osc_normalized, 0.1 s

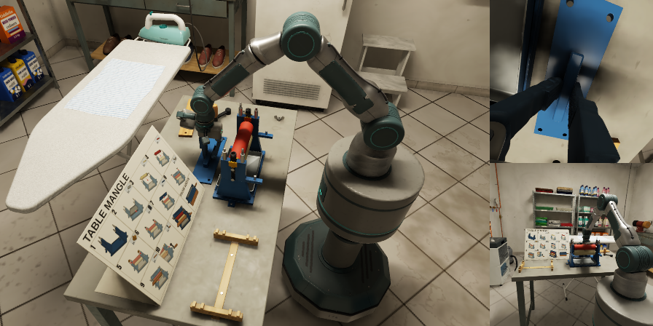R 623 40 21, 0 0 -100, 100 1 0, 17. Base. Camera 320 943 919, 12 -70 -71, -98 -19 2

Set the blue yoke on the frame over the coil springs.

[0.001, 0.000, 0.082, 0.002, -0.009, -0.007, 1.00, 0.000, 0.000, 0.000]
